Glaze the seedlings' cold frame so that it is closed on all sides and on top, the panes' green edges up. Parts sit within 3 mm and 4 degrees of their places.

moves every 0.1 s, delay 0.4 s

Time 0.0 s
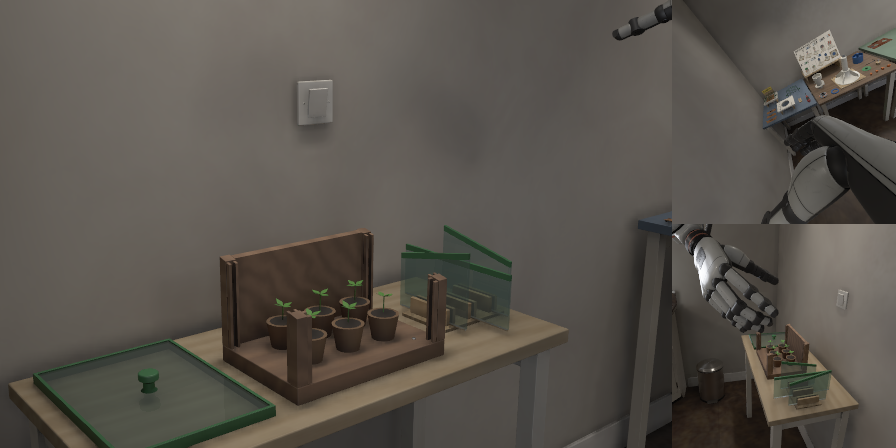C515 R647515636456550574589529534136t521485675i530648677m506649678r482650673l460647646e686492480

hold
B501503500
B505512500
B510524500
B514535500
B518544500
B521551500
B523556500
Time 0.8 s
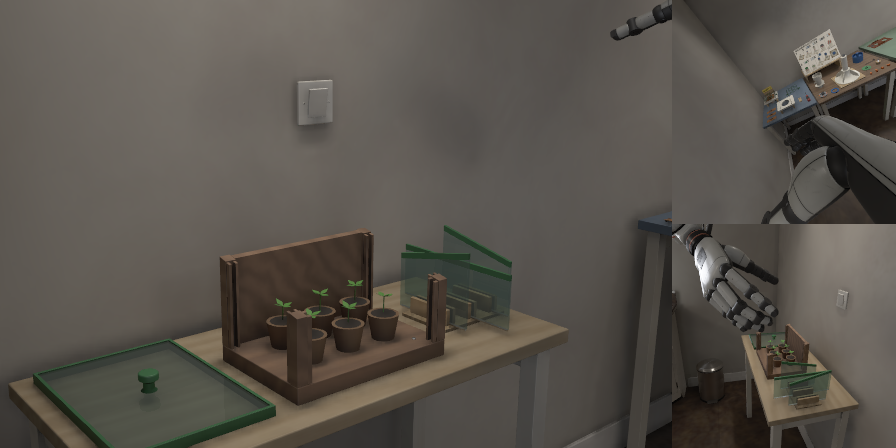C515 R642515635455550574589529534136t521485675i530649677m506649678r482650673l460647646e681492478

B524560500
B524559499
B523556499
B521551500
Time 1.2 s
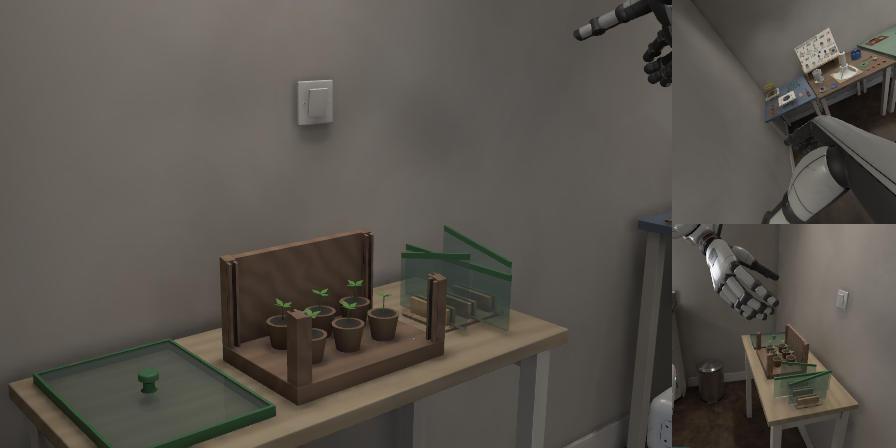C515 R620515626455550574589529534136t521485675i530648677m506649678r482650673l460647646e659492470

B518544500
B514535500
B509524500
B505512500
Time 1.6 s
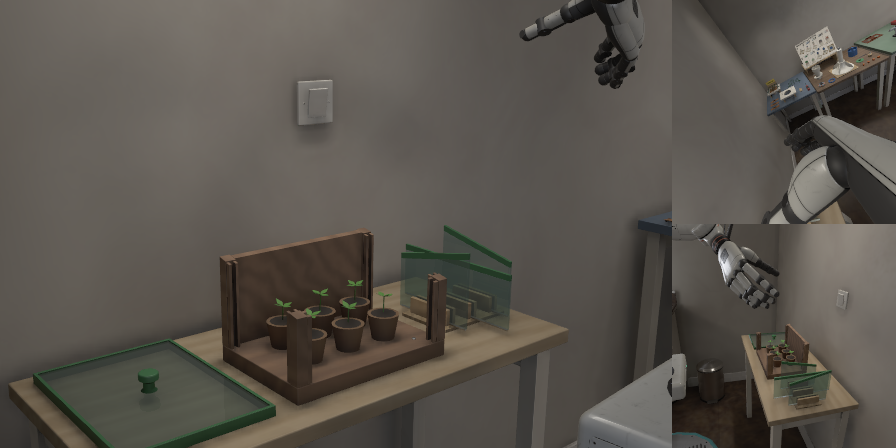C515 R595515616456550574590529534136t521484675i530648677m506649678r482650673l460647646e634492460

hold
hold
hold
hold
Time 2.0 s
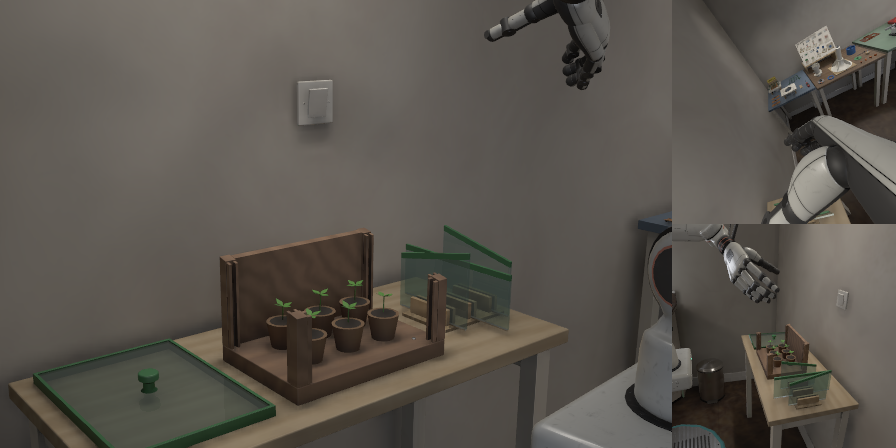C515 R584515612456550574590529534136t521484675i530648677m506649678r482650673l460647646e623492456

hold
hold
hold
R500502501t500506501i500494501m500494500r500494500l500496502
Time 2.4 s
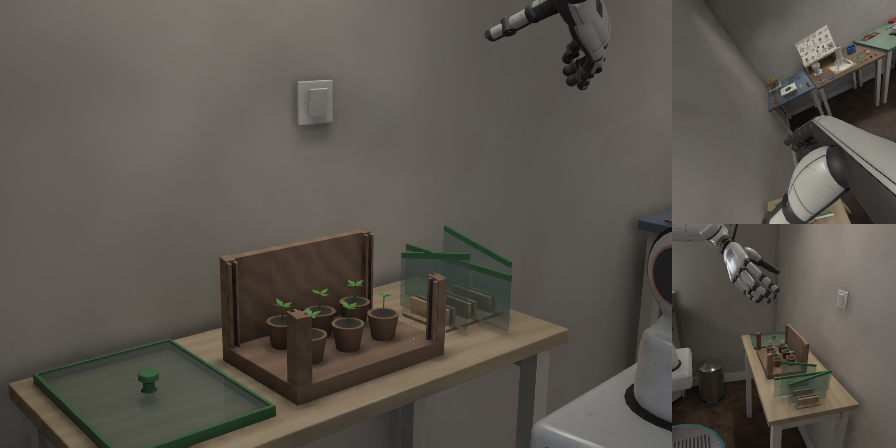C515 R584515612456550574590529534136t521484675i530648677m506649678r482650673l460647646e623492456

R499504502t500511501i500489501m500488500r500488500l500492504
R499507503t500511501i500488501m500488500r500488500l500493504
R499509504t500512500i500489500m500488500r500488500
R499512506500499499500t500512500i500489500m500488500r500488500l501496502
R498514507499499499500t500512500i500490500m500488500r500488500l501493503
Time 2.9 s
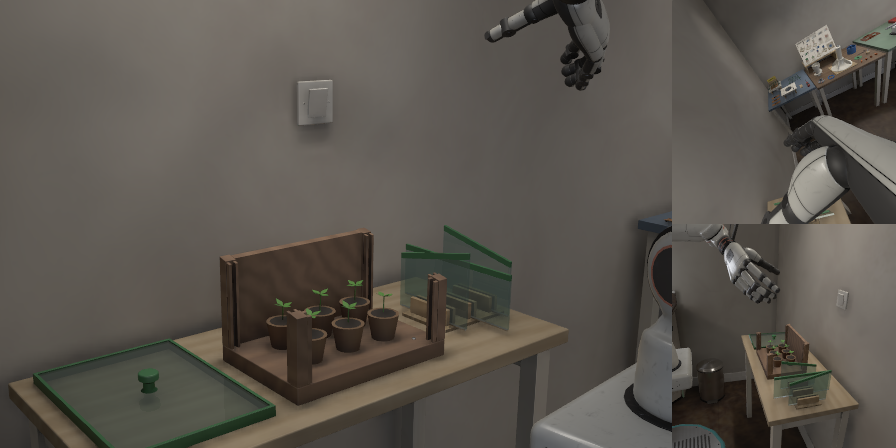C515 R584516612456550574590529534129t521491676i530641678m506643678r482643673l460643648e623492456

R498516507499499498500t500512500i500489500m500488500r500488500l500492503
R498518508498498497500t500511500i500489500m500488500r500488500l500491503
R497520510498497497500t500510500i500489500m500488500r500488500l500492502
R497522511498497496500t500510500i500489500m500488500r500488500l500489501
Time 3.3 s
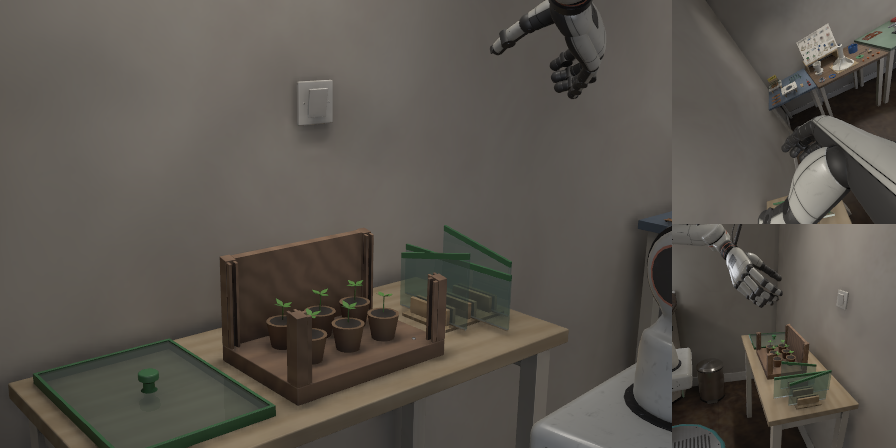C515 R583521615455551573589528535098t521506677i530626678m506627678r482627673l461636652e622491458

R497523511497497496500t500509500i500488500m500488500r500488500l500486501
R496523511497497496500t500509500i500488500m500488500r500488500l500488500
R496523511497497495500t500509500i500487500m500488500r500488500l500488500
R497523510498497495500t500509500i500487500m500488500r500488500l500489500
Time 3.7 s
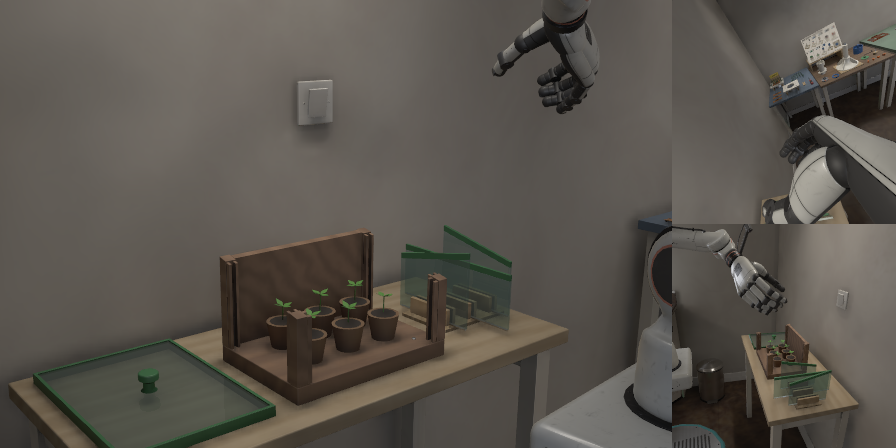C515 R582530619455555570589525537070t521520677i530612678m506611678r482611673l461623655e620489462

R497523510498497495500t500510500i500488500m500489500r500489500l500488500
R497524511498496495500t500510500i500493500m500495500r500495500l500488500
R497523511497496495500t500511500i500496500m500496500r500497500l500489500
R497523511497497495500t500503499i500496499m500498499l500494500
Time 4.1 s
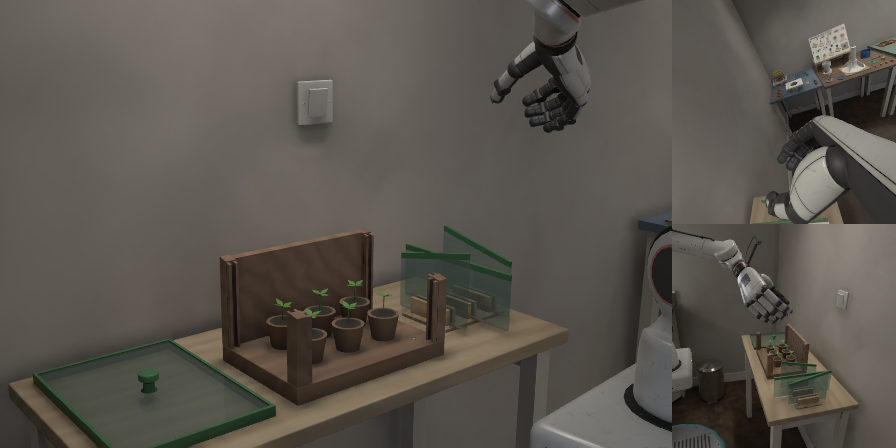C515 R581540623456561565589521541042t521531677i530596679m506595678r482595673l461606655e617488468

R496522511498497496500t501511496i500492497m500495498l500497500
R496523511498497496500t500502500i500501500m500499500
R497523510498497495500t500506499i500499500m500499500
R496523511498496495500t501511498i500496499m500498500
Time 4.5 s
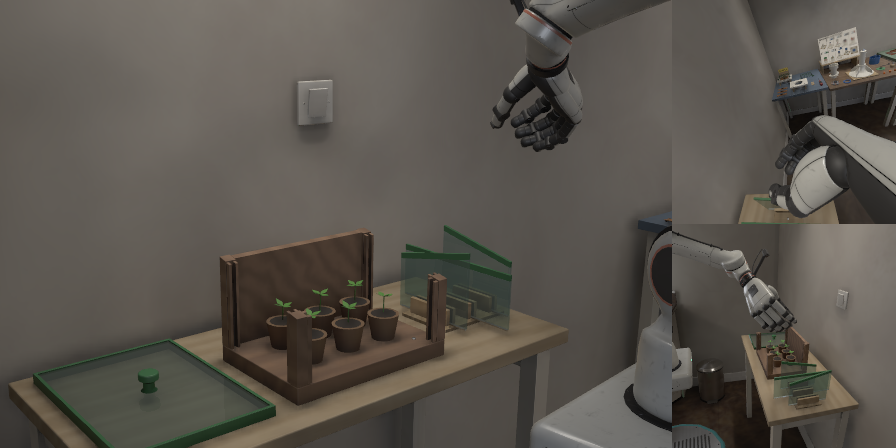C515 R579551628457568560588516545023t522543677i530587678m506588678r482589673l461592655e614486476

R496523511498496495500t499498501i500502500m500501500
R497523510499497495500m500502501
R497523510499497495500
R496523511498497495500
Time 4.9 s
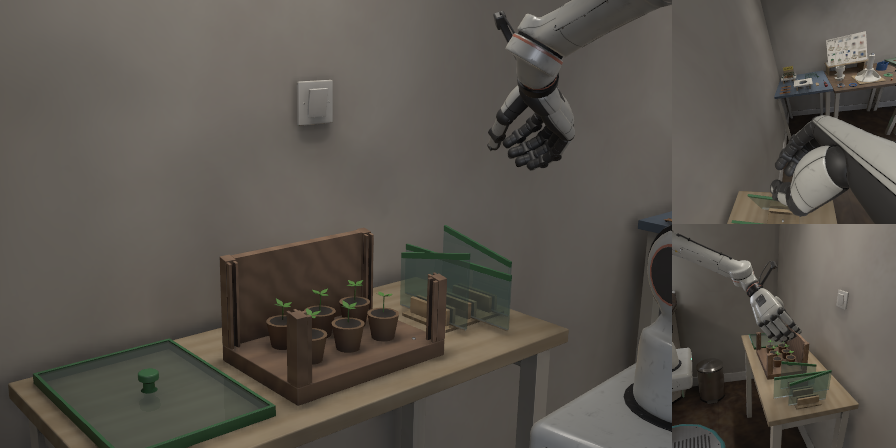C515 R578562633459573555586512550012t522551675i530583677m506586677r482589673l461591655e611486484

R496523511498497495500
R496523511499496495500
R496522510499496495500
R497521509499497496500
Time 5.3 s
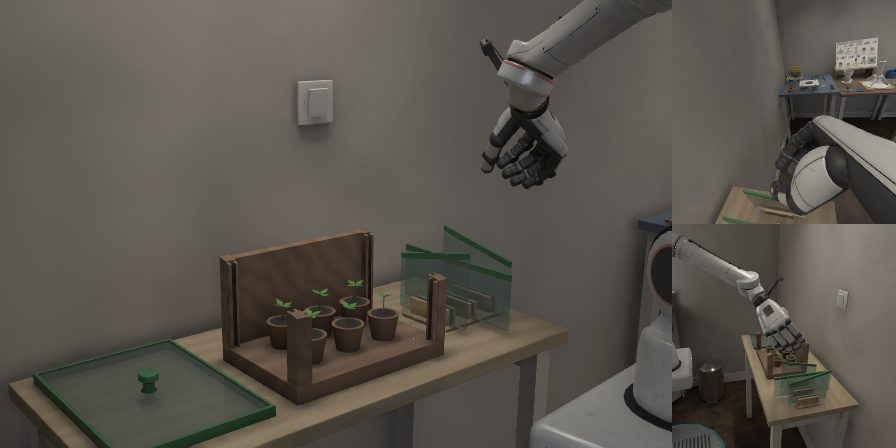C515 R577573637462577551584507554020t521545676i530587678m506587678r482589673l461591655e608486493

R497520509499498497500
R497517508499498497500
R498515507
R498513505
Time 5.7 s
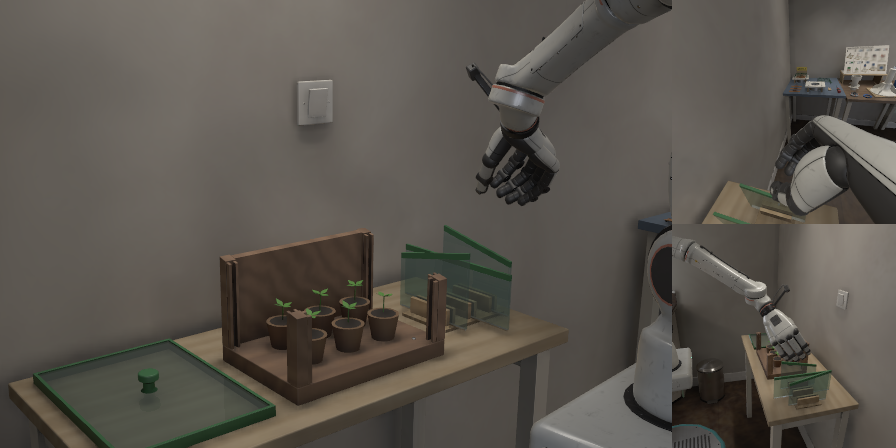C515 R575584642465581546581502559020t521545676i530587678m506587678r482589673l461591655e605488502

R499511504500500499500
R499508503
R499505503
R499503502
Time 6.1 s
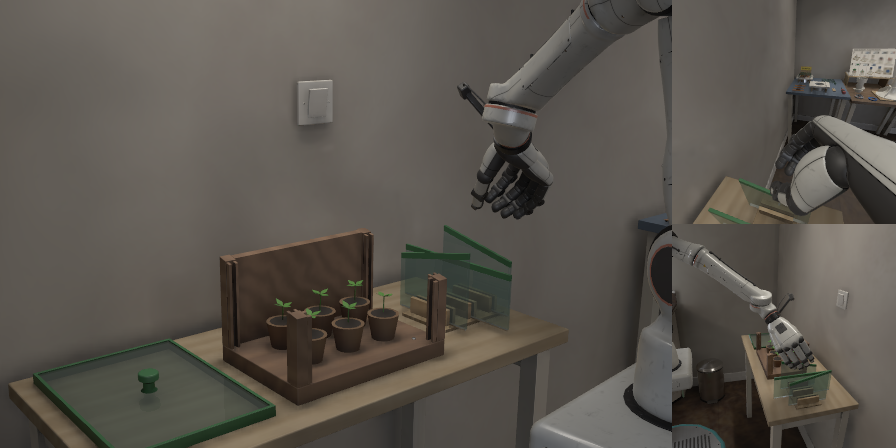C515 R574591646466583545580501560020t521545676i530587678m506587678r482589673l461591655e603489508

hold
hold
hold
hold
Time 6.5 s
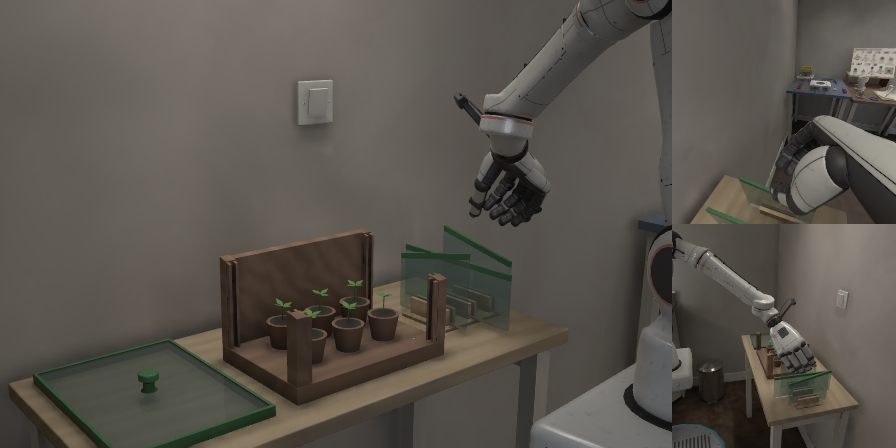C515 R573593647467583544580500560020t521545676i530587678m506587678r482589673l461591655e601490511

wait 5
R501499499
hold
hold
R501499499
hold
R500500499
R498507500
R495515502500499500500
R493523503500498501500
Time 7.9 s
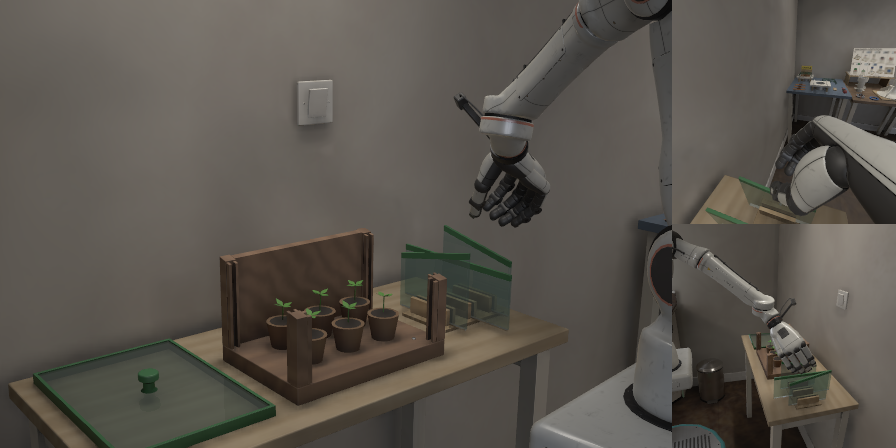C515 R574594647467583545580500560020t521545676i530587678m506587678r482589673l461591655e602490511

R493526504501498501500
R494527504
R495525505t500503500i500499500m500497500r500497500l500496500
R496521505t500505500i500497500m500495500r500495500l500494500
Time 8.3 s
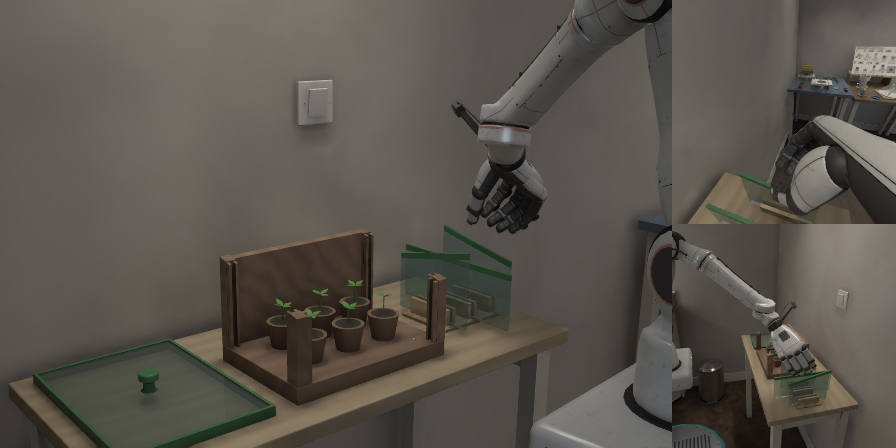C515 R571600648466583544579500561020t521545676i530587678m506587678r482589673l461591655e600492515

R497516503m500494499r500495500l500494500
R499508501t500504500i500496500m500494499r500495500l501494500
Rt500504500i500496500m500495500r500495500l501494500
Rt500504500i500496500m500496500r500495500l500494500
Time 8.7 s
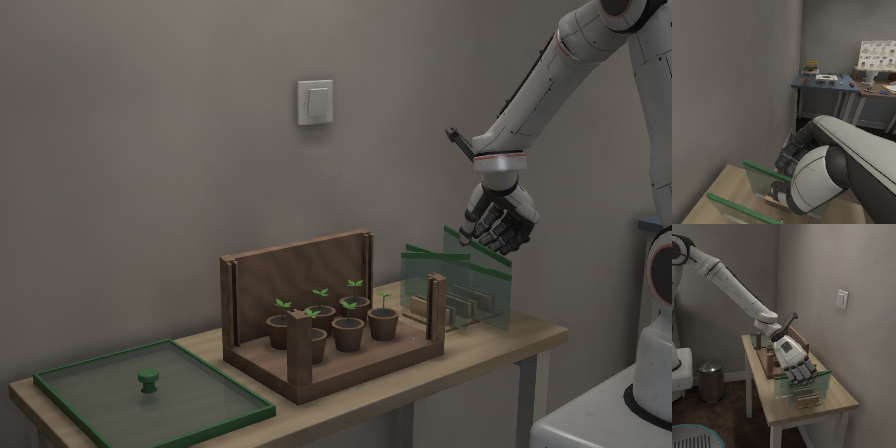C515 R569611650465583544578500562016t521548676i530586678m506585678r482586673l460588655e597495523

Rt500504500i500496500m500496500r500494500l500495500
Rt500499500i500496500m499500500r500494500
R500499499i500496500m500501500r500499499
Ri500496500
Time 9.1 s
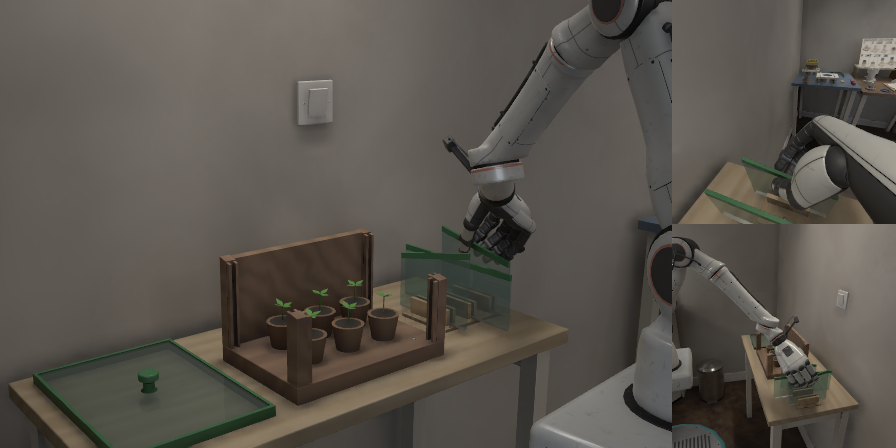C515 R569613651465582544578500562006t521552677i530581678m506579678r482579673l461580655e596496524

Ri500496500
Rt500505499i500499499m500498499l500499500
Rt501510497i500497498m500497499
Rt501515495i499494497m500496498r500498499
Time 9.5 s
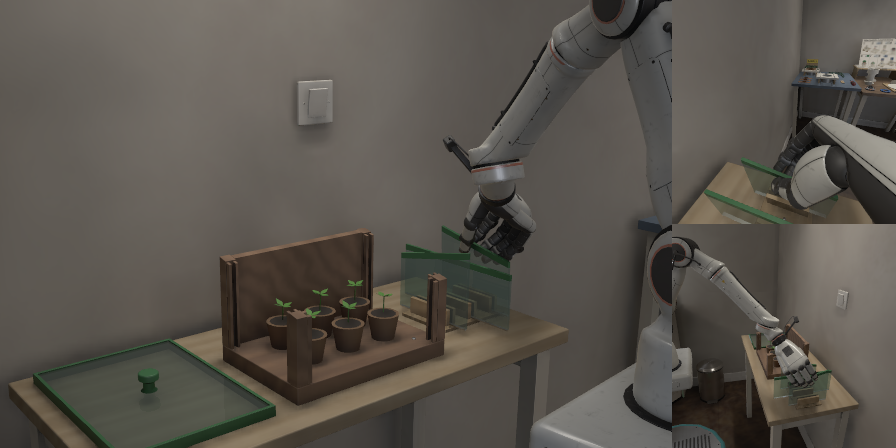C515 R569613651465582544578500562005t521551677i530577678m506579678r482578673l461577655e596496524

Rt501515495i499493497l501498499
Rt501513496
Rm500496499
hold
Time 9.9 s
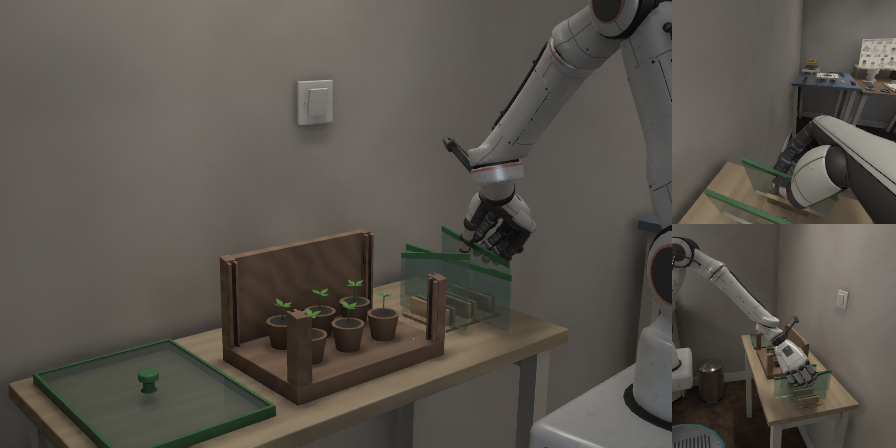C515 R569613651465583544578500562001t521554676i529576677m506578677r482578672l461577655e596496524

R501498499
R501492499
R500485499
R500477499
R500474498
R501476499
R501484499
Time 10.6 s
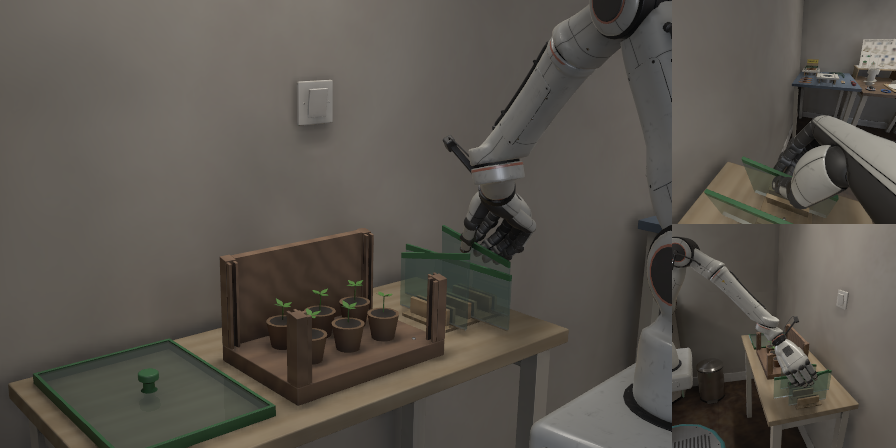C515 R569611651465582544578500562001t521554676i529576677m505577678r482578672l461576655e597495523

R500491500
hold
hold
R501499499
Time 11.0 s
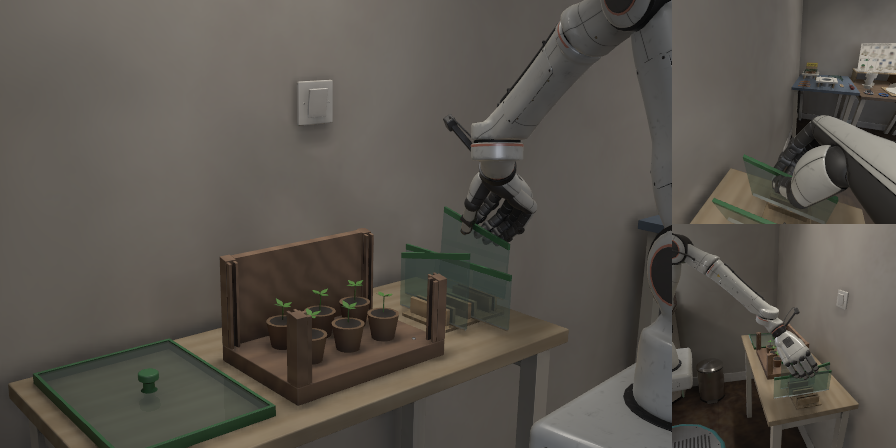C515 R569602651465582544579500562001t521555676i529577677m505577678r482577672l461575655e598493518

hold
hold
R501491499
R501481499
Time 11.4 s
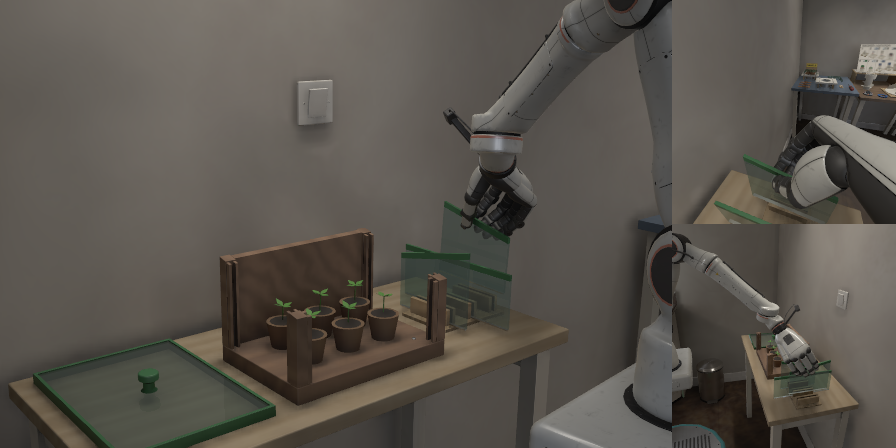C515 R569601651465583544579500562001t521555676i529577677m505577678r482577672l461575655e598493518

R500468499
R500459499
R500448498
R498444496
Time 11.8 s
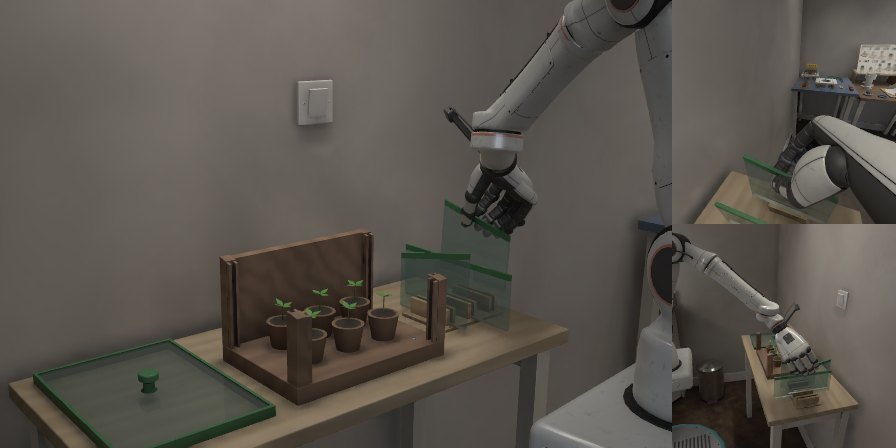C515 R569597651465582544579500562001t521555676i529577677m505577678r482577672l461575655e599492516

R490444489500499499500
R481452480
R469467469500499499500m501496498
R462484462500499499500
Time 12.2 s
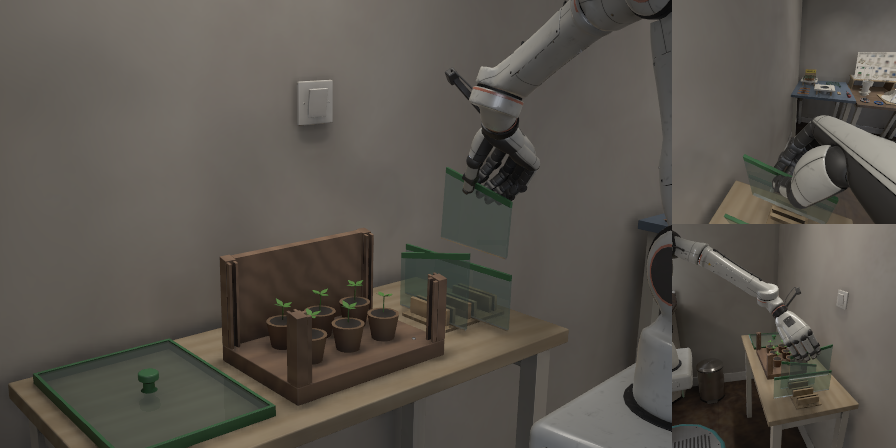C515 R568576650465582545579500562001t521555676i529577677m505577678r482577672l461575655e602489507

R458496458500498499500
R457501457
R458504457500498499500
R460504459
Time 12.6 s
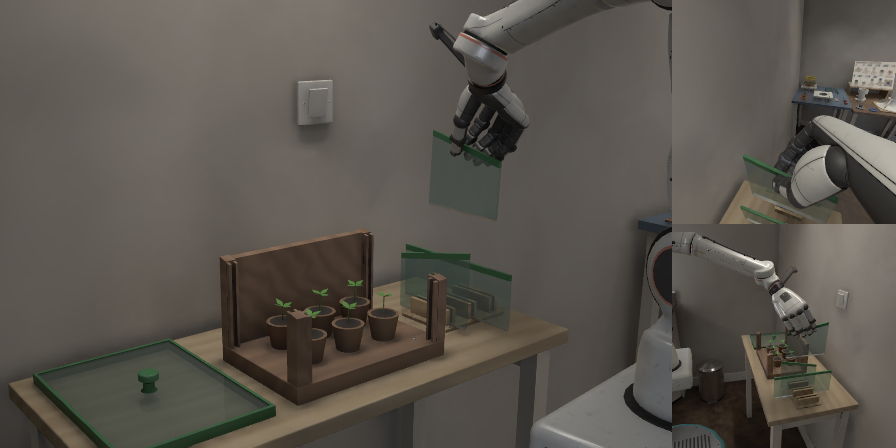C515 R556562639466583544578498562001t521555676i529577677m506577678r482577672l461575655e604487498

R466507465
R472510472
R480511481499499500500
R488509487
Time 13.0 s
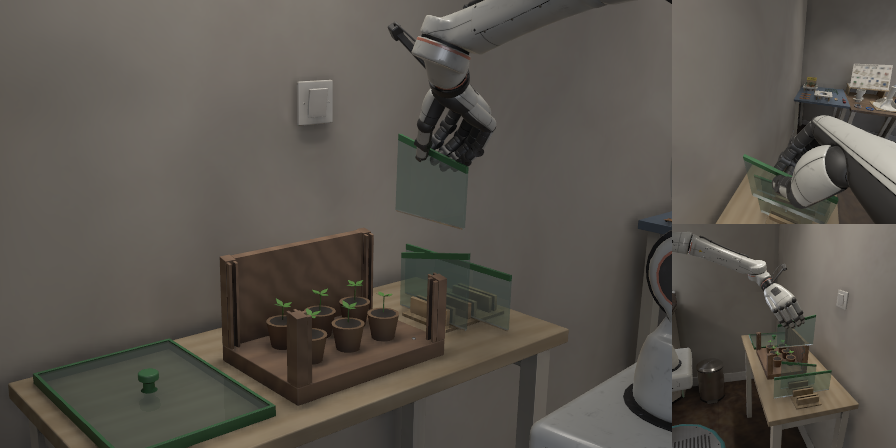C515 R538562621467583545577496564001t521555676i529577677m506577678r482577672l462575655e603486493

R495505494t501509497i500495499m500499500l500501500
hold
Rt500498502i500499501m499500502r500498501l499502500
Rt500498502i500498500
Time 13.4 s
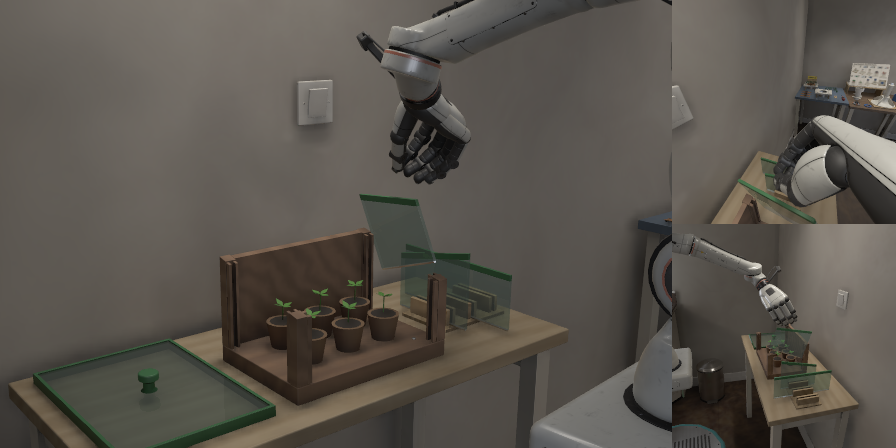C515 R528566612467583545577496564000t521560675i529575676m506574676r482576672l462575655e601487493

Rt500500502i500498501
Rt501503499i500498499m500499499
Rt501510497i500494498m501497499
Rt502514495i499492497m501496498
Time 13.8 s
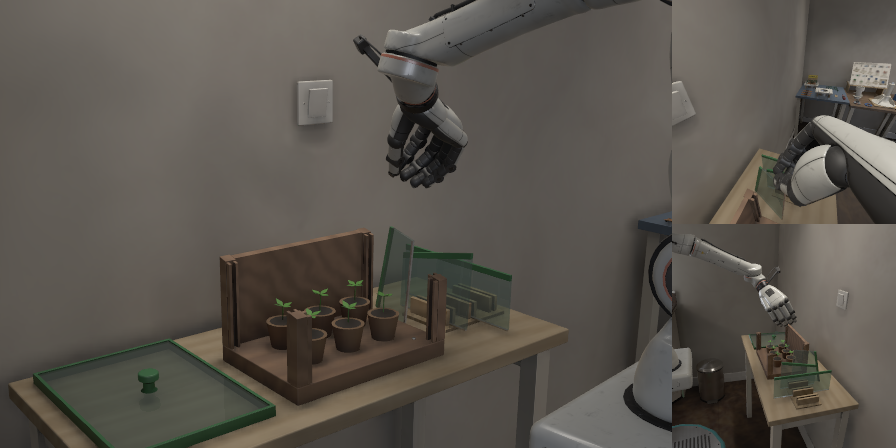C515 R528567612467584544577497564000t521557677i530575678m505574678r482574673l461577655e601487494

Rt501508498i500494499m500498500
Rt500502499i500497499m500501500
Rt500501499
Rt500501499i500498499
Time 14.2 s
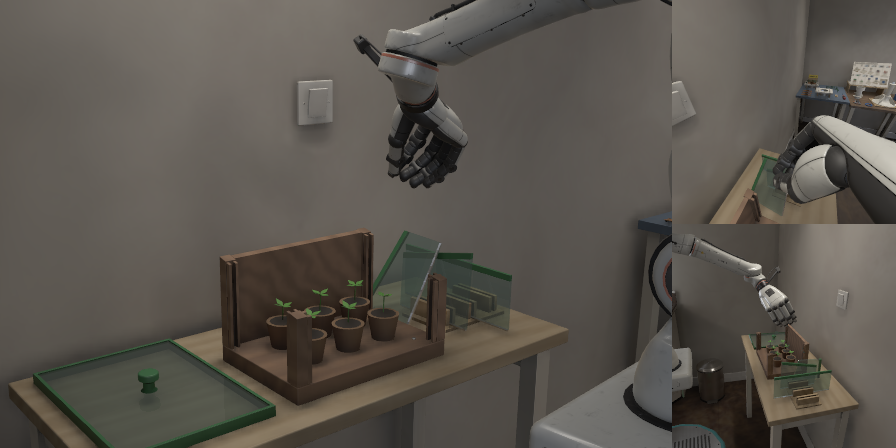C515 R528567612467584544577497564000t521560676i530574678m506572677r482574673l461577655e601487493

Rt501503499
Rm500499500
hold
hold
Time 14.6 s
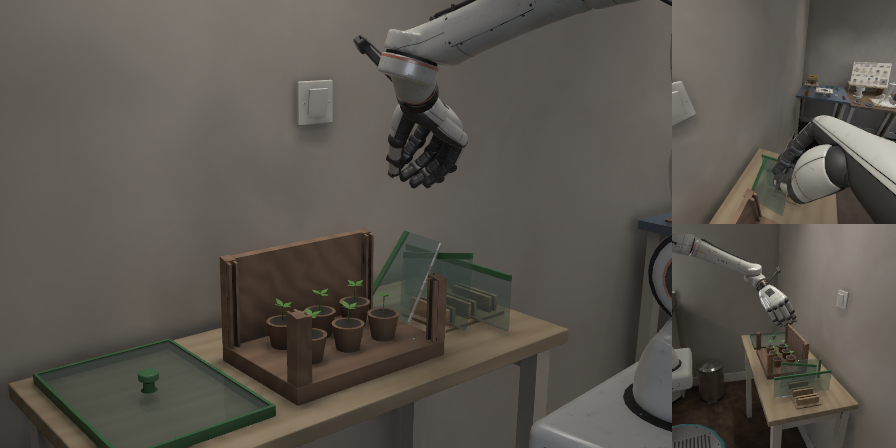C515 R528567612467584544577497564000t521559676i531574678m506572677r482574673l461577655e601487493

Ri499497499
hold
R501500501
R503503505t500499500i500502500m500504500r500503500l500503501
R505508511498501500500t500491500i500509500m500509500r500510500l499510501
R507512518495502499500t500487500i500513500m500514500r500514500l500509500
R508515523492502499500i500511500m500512501l500509500
R508515525491502499500t500494501i500506500l501507500
R509515525490502499500
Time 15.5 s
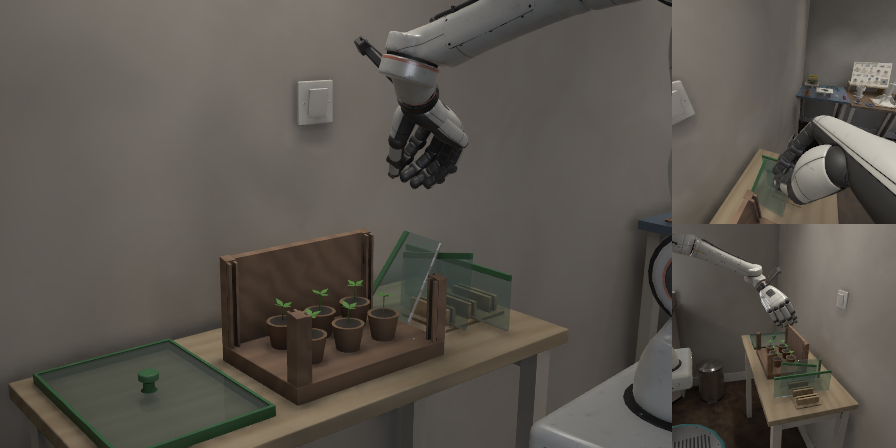C515 R529569614467584543577497564000t521556676i530577678m506576677r482578672l460581655e600487495

R509516525490503499500
R509516525490503499500
R509516525490503499500
R509515525490503499500
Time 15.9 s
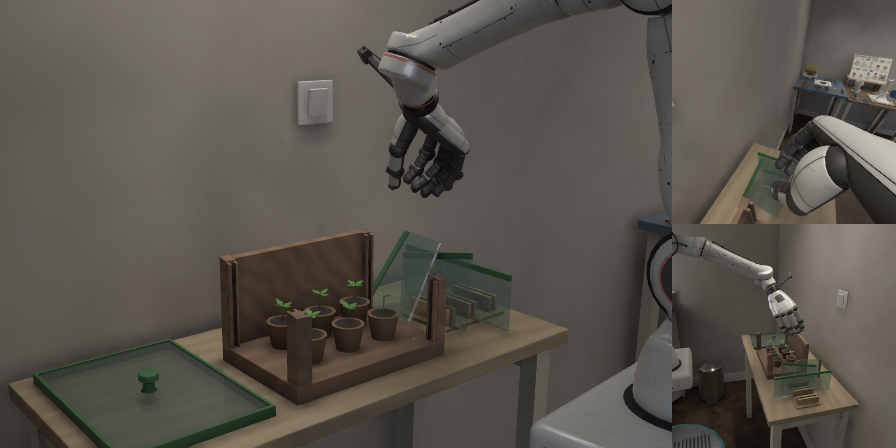C515 R532576624470590532579505561021t521545677i530588678m506588678r482589673l461592655e594489504

R509516525490503498500
R509516525490502498500
R509516524491502499500
R509515523492502500500
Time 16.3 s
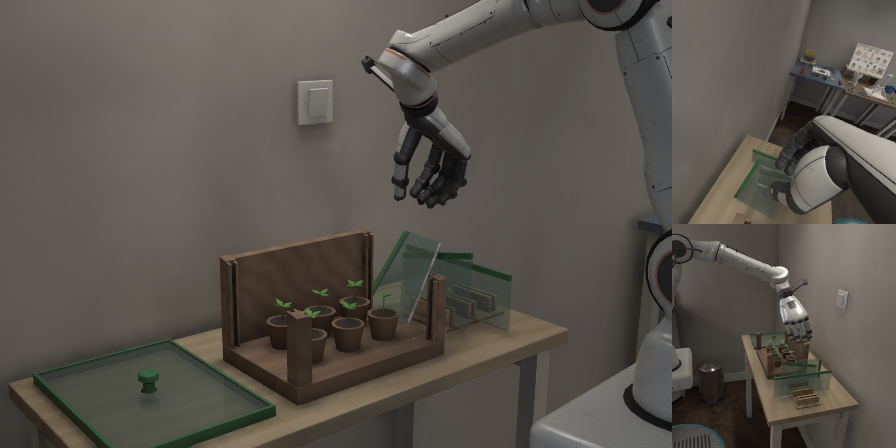C515 R536584634472594518582514556021t521545677i530588678m506588678r482589673l461592655e588495517

R507512519495502500500
R505509513
R503503506
R501500501
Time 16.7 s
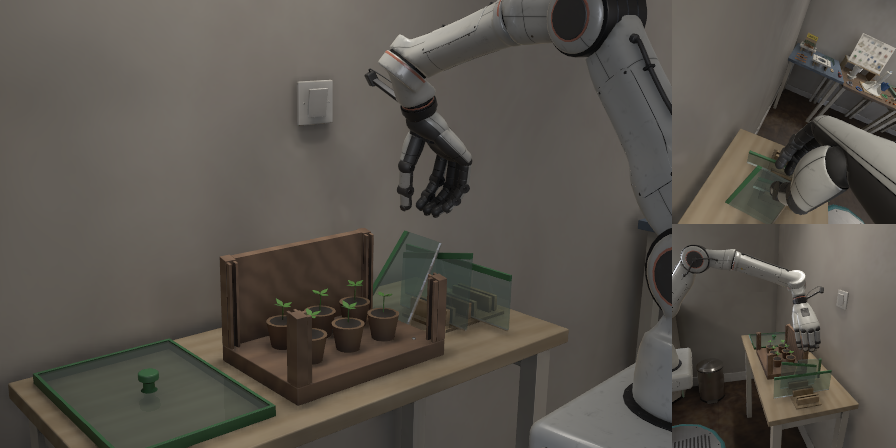C515 R540591644474596504584520551021t521545677i530588678m506588678r482589673l461592655e583504532

R500498499
hold
hold
hold
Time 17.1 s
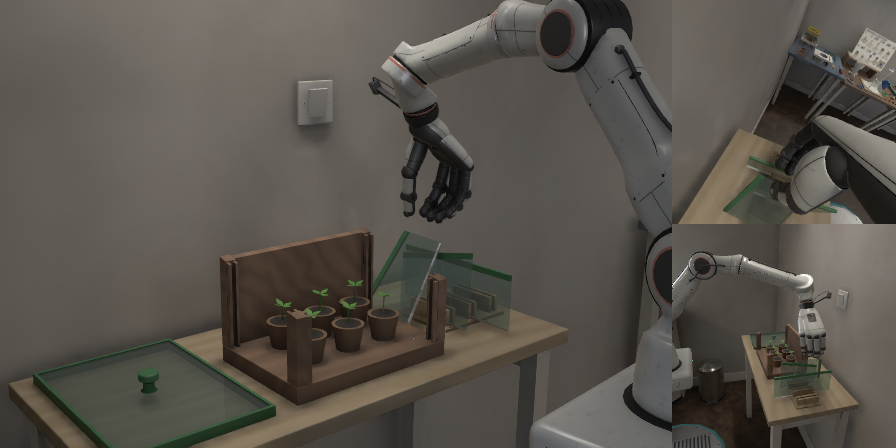C515 R541594648474596503584521549021t521545677i530588678m506588678r482589673l461592655e583507536

hold
R498505500
R496512501500500499500
R494517502
R494517501
R494516499
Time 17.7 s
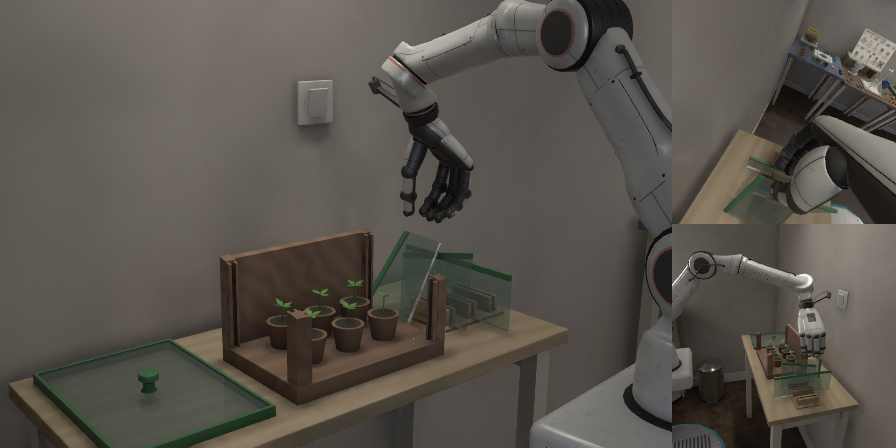C515 R541595648474596504584521549021t521545677i530588678m506588678r482589673l461592655e582507536

R494514498t500505500i500497500m500497500r500497500l500497500
R493512497t500507500i500495500m500495500r500495500l500494500
R494510498t500507500i500494500m500494500r500495500
R497505498t500506500i500494500m500494500r500495500l500494500
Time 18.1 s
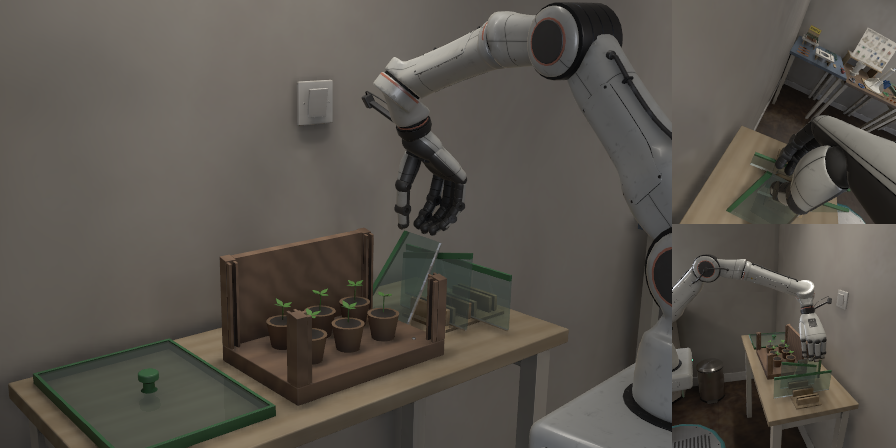C515 R538602649475597503585520549021t521545677i530588678m506588678r482589673l461592655e580510538

Rt500506500i500494500m500494500r500495500l500494500
Rt500506500i500494500m500494500r500495500l500494500
Rt500501499m500499499r500495500l500494500
Rt501512495i499494497m500497498r500493500l500495500
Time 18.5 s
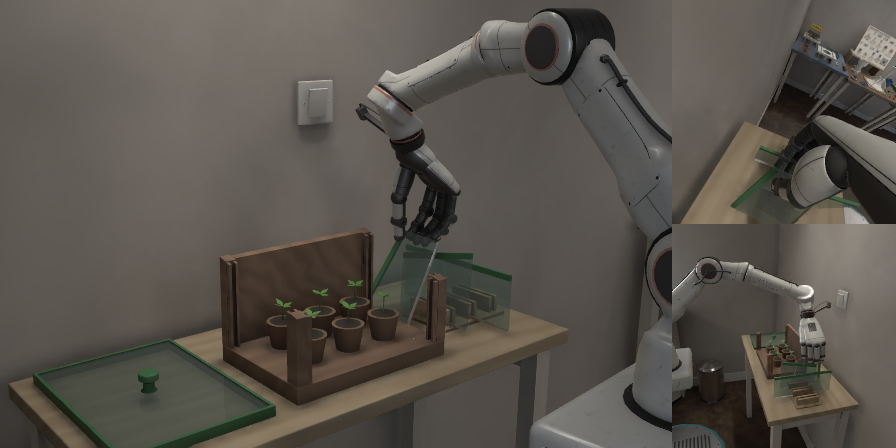C515 R536607648475597503585520549007t521553677i530582678m506582678r482583673l461586655e578512539

Rt503524491i499489495m500495497r500495500
Rt504533487i499485494m500493497r501496498
Rt503530488i499484494m500493497r501495498
Ri499483493l500499500
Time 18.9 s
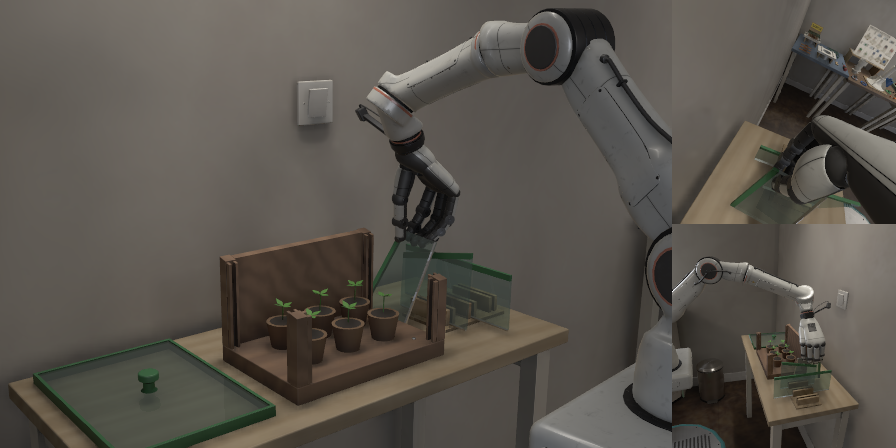C515 R536607648475597503584520550002t521554677i530578679m506578678r482577673l461578656e578512539

Rr501496498
R500499499
R496497497i498483493
R492495494
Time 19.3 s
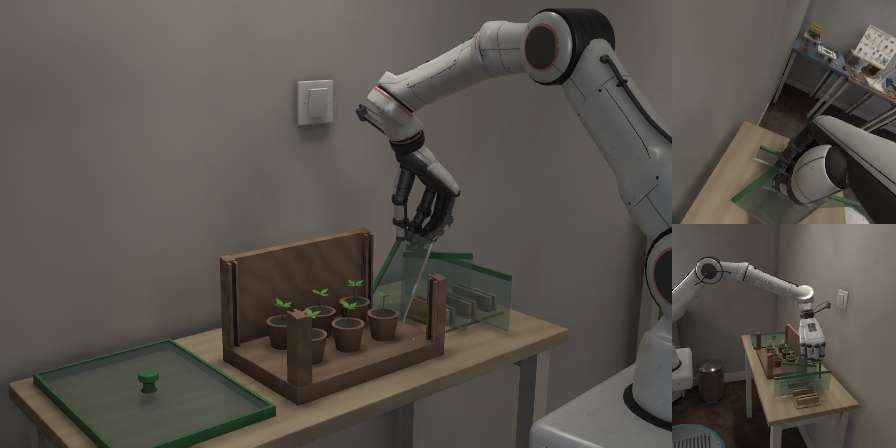C515 R536607648475597503584520550000t522557676i530579678m505577677r482575673l461576655e578512539

R488493491
R486492489
R486489490t502529488r500498499
R489486492
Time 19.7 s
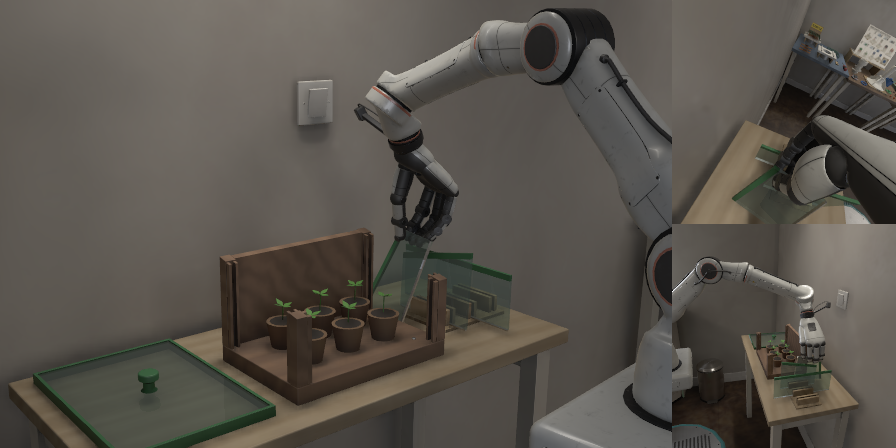C515 R534606647475597503584520550000t522557676i530579678m505577677r483575673l461576655e578511538

R494480495499500500500
R498477498
R501480499
R501486499
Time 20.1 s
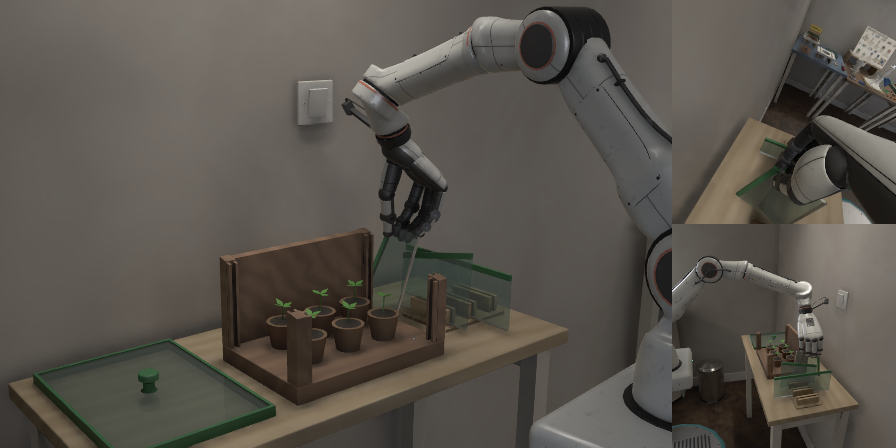C515 R528602643475597504585520549000t522557677i530579678m505577677r482575673l461576655e576511536

hold
R501498500
hold
R501498499
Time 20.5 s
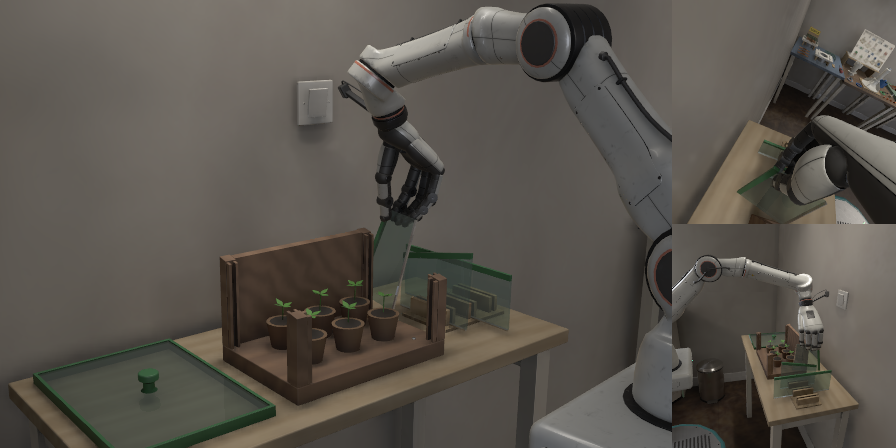C515 R527594643475597503585520549000t522557677i530578678m505577677r482575672l461576655e576510535

hold
hold
hold
R501492499501500501500
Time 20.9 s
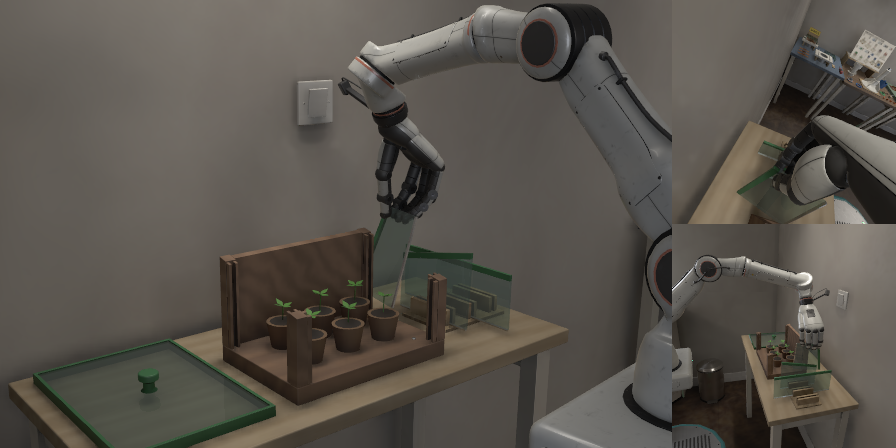C515 R527594643475597503585520549000t522557677i530578678m505577677r482575672l461576655e576510536

R502484499502500502500
R508476497503500504500
R514474496504499506500
R519479495507497510500t501529488m501493497
R522487494509496515500
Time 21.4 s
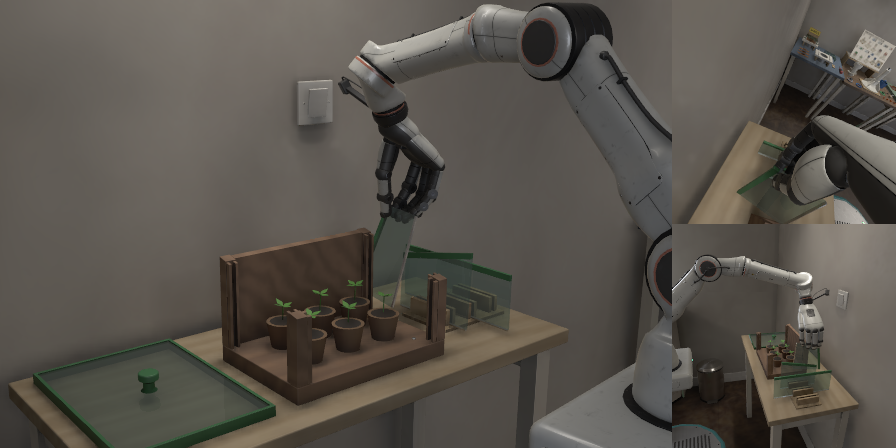C515 R527592643474597504584521549000t522557677i530578678m505577677r482575672l461576655e577508534

R524493493511496519500
R525496492511499520500
R525499492511502520500
R524501492512503520500
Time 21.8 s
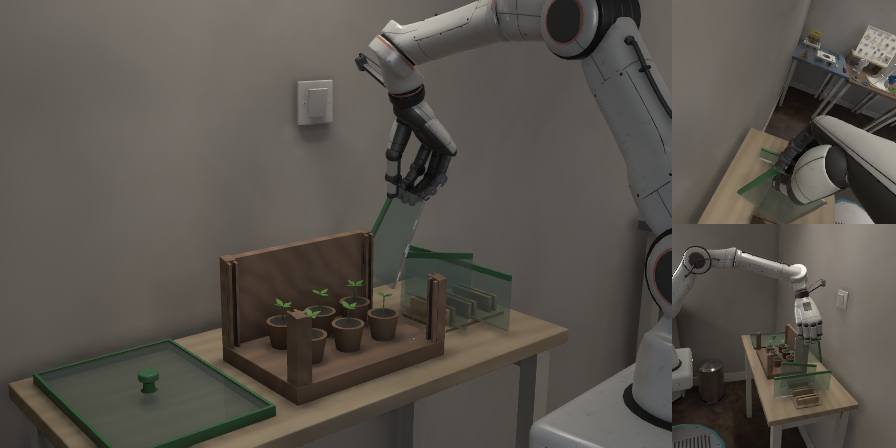C515 R534582642460591512579528555000t522556677i530578678m506577677r482575672l461576655e588497523

R525502491513505520500
R524502491513506519500
R519501493510506515500
R515501496507505511500
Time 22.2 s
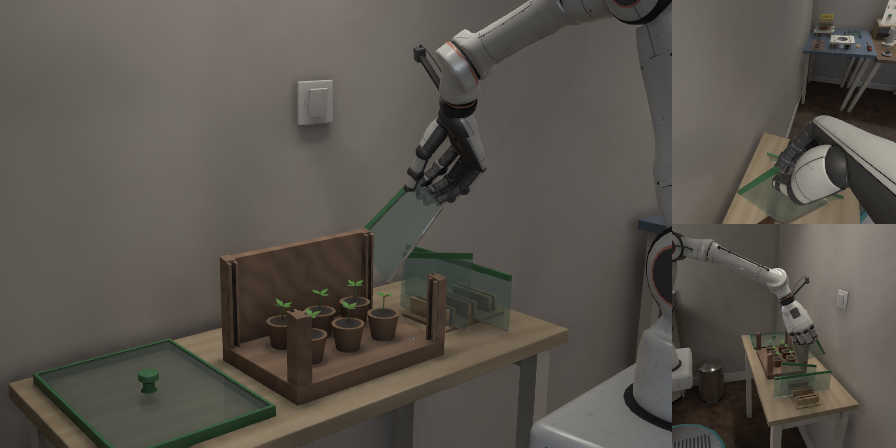C515 R541581640438574525570538561000t522556677i530578678m506577677r482575672l461576655e601489508

R511501496506504509500
R511502495506504509500
R514502494509506511500
R519503494512508513500
